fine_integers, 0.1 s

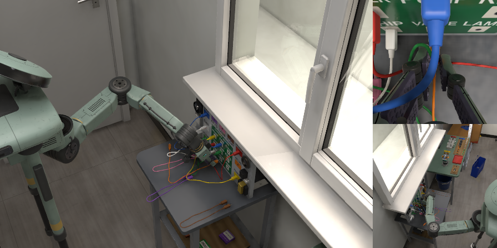R 791 -211 803, 49 -4 -87, -8 -100 0, 11. Base. Camera -63 -1390 2361, 39 63 -68, 84 -54 -1
79100,-21138,80277,30194,-1268,7844,1086,0,0,0

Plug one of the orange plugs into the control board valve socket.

79707,-21167,80276,30183,-1286,7849,36,8,-2,1
